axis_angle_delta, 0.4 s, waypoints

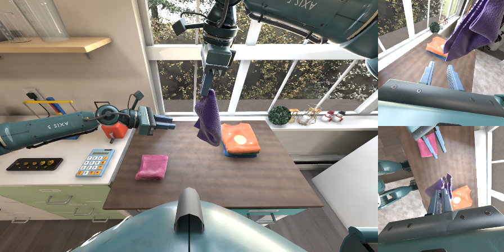R 450 -44 1207, 12 13 -98, 99 0 12, 6. L 484 74 1045, 31 -85 -42, -94 -35 1, 32. Base. Head 0 43. Camera 112 0 1378, 73 0 -68, 0 -100 0

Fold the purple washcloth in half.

right position: 0.0 0.0 0.0; rotation: -0.07 -0.05 1.00 0.1; gripper: 0.4
left position: 1.4 -3.9 -1.5; rotation: -0.34 -0.14 -0.93 4.0; gripper: 2.7
base: 0.0 0.0 0.0
